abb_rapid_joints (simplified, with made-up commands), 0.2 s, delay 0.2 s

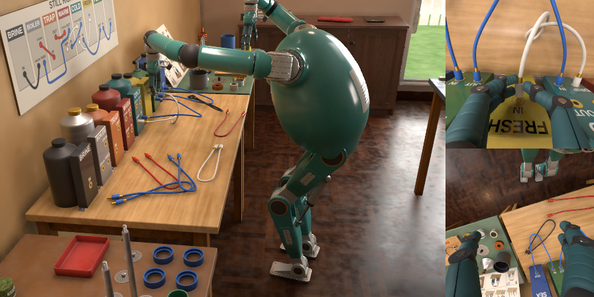R joints 113 72 -40 128 125 -111 1, 327 -177 300, 0 0 -100, 0 100 0, 126, tips 0 -75 146, 12 74 147, -12 74 147. L joints 114 45 -78 57 95 -90 -39, 658 168 140, 4 1 -100, -26 97 0, 8, tips 0 13 145, 12 -10 146, -12 -14 146. Torso joints 402. Base. Camera -355 1824 821, 34 -82 -45, -93 -38 -2
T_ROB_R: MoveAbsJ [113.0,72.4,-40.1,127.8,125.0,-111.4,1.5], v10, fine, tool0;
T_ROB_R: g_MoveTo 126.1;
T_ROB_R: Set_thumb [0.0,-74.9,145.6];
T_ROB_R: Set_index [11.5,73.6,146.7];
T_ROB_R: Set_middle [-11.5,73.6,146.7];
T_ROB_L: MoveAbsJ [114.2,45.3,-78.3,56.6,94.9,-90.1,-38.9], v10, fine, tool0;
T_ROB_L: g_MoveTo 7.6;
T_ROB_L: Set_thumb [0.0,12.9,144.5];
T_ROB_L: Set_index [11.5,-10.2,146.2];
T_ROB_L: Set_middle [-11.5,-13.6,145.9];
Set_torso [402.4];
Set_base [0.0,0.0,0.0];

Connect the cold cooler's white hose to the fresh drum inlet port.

T_ROB_L: MoveAbsJ [114.3,44.9,-78.3,55.6,94.6,-90.0,-39.4], v20, fine, tool0;
T_ROB_L: g_MoveTo 0.0;
T_ROB_L: Set_thumb [0.0,-10.7,131.7];
T_ROB_L: Set_index [11.5,8.6,137.6];
T_ROB_L: Set_middle [-11.5,4.4,137.9];
Set_base [0.1,0.0,0.0];
